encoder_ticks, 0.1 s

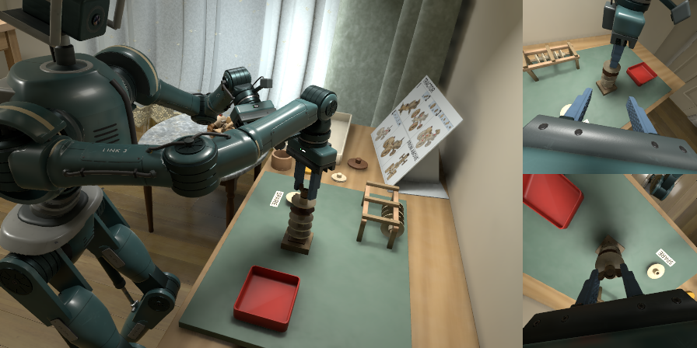R joints 94 2 -81 54 -92 100 9, 558 -1 1028, 0 0 -100, -68 74 0, 37. L joints 41 46 -26 129 -112 73 9, 459 117 1065, 53 -63 -57, -76 -65 0, 62. Torso joints 382. Base. Camera 520 -787 1527, -7 85 -51, 99 13 7
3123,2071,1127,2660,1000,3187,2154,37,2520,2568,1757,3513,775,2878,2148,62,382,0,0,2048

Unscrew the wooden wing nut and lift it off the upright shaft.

3126,2066,1121,2652,1003,3189,1846,1,2520,2568,1757,3513,775,2878,2148,62,382,0,0,2048
